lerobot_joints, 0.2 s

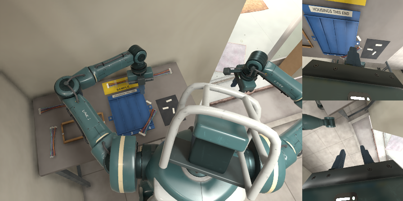R joints 81 59 -67 116 -86 105 -41, 400 -249 954, 0 3 -100, 99 14 0, 46. L joints 98 42 -100 98 111 -90 65, 422 172 903, -28 -8 -96, 20 -98 2, 0. Torso joints 324. Base. Camera -102 134 1812, 46 0 -89, 0 -100 1
{"right_j1.pos": 81.0, "right_j2.pos": 58.7, "right_j3.pos": -66.9, "right_j4.pos": 116.0, "right_j5.pos": -86.5, "right_j6.pos": 104.7, "right_j7.pos": -41.0, "right_grip.pos": 42, "left_j1.pos": 98.1, "left_j2.pos": 41.9, "left_j3.pos": -100.3, "left_j4.pos": 97.7, "left_j5.pos": 111.1, "left_j6.pos": -90.0, "left_j7.pos": 65.4, "left_grip.pos": 0, "t1.pos": 323.7, "forward.pos": 0.0, "left.pos": 0.0, "turn_left.pos": 0.0}

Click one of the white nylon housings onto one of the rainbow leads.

{"right_j1.pos": 81.1, "right_j2.pos": 58.6, "right_j3.pos": -66.9, "right_j4.pos": 115.9, "right_j5.pos": -86.5, "right_j6.pos": 104.7, "right_j7.pos": -40.9, "right_grip.pos": 42, "left_j1.pos": 98.2, "left_j2.pos": 41.9, "left_j3.pos": -100.3, "left_j4.pos": 97.8, "left_j5.pos": 111.0, "left_j6.pos": -90.0, "left_j7.pos": 65.2, "left_grip.pos": 0, "t1.pos": 323.7, "forward.pos": 0.0, "left.pos": -0.1, "turn_left.pos": 0.0}
